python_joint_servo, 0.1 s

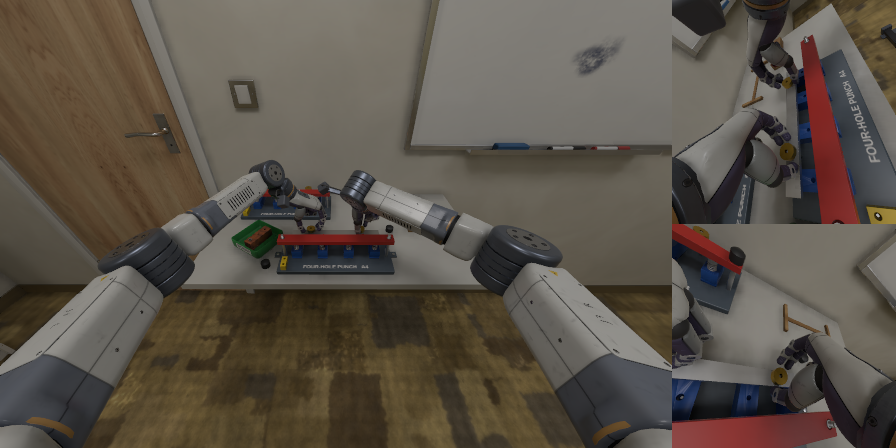R joints 79 14 -79 67 42 -82 75, 716 -77 60, 0 0 -100, 93 -37 0, 34, tips 15 22 124, 24 71 125, 6 71 125, -10 40 61, -21 40 54. L joints 77 17 -68 46 94 -67 -46, 715 83 58, 0 1 -100, -38 92 1, 35, tips 15 -21 124, 24 -71 126, 6 -72 125, -10 -40 62, -22 -39 56. Torso joints 560. Base. Head 0 38. Camera 137 1 528, 79 0 -62, 0 -100 0
right.servo_j([1.377, 0.249, -1.387, 1.168, 0.728, -1.440, 1.304])
right.gripper.move(0.034)
right.move_thumb(0.015, 0.022, 0.124)
right.move_index(0.024, 0.071, 0.125)
right.move_middle(0.006, 0.071, 0.125)
right.move_ring(-0.010, 0.040, 0.061)
right.move_little(-0.021, 0.040, 0.054)
left.servo_j([1.349, 0.299, -1.194, 0.809, 1.642, -1.174, -0.800])
left.gripper.move(0.035)
left.move_thumb(0.015, -0.021, 0.124)
left.move_index(0.024, -0.071, 0.126)
left.move_middle(0.006, -0.072, 0.125)
left.move_ring(-0.010, -0.040, 0.062)
left.move_little(-0.022, -0.039, 0.056)
torso.move(0.560)
base.move(0.000, 0.000, 0.000)
head.move(0.003, 0.666)

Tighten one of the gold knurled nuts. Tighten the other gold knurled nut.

right.servo_j([1.372, 0.350, -1.383, 1.246, 0.841, -1.227, 0.959])
right.gripper.move(0.035)
right.move_index(0.024, 0.072, 0.125)
right.move_middle(0.006, 0.072, 0.125)
right.move_ring(-0.010, 0.040, 0.065)
right.move_little(-0.021, 0.039, 0.059)
left.servo_j([1.352, 0.404, -1.300, 1.073, 1.427, -1.001, -0.207])
left.move_middle(0.006, -0.071, 0.125)
left.move_ring(-0.010, -0.040, 0.064)
left.move_little(-0.021, -0.039, 0.057)
